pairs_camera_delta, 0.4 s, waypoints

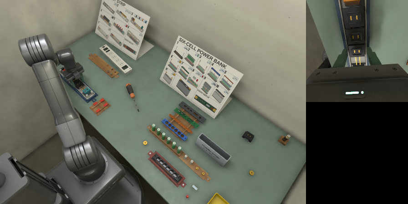R -457 -120 1361, -1 54 84, 70 -60 40, 53. Base. Camera 1944, 1 -54 -84

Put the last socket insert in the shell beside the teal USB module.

position x=+30 y=-27 z=-63 rotation rx=+0.8 ry=+2.1 rz=+4.6 grip=+7 | base forward=+0 left=+0 turn_left=+0.0
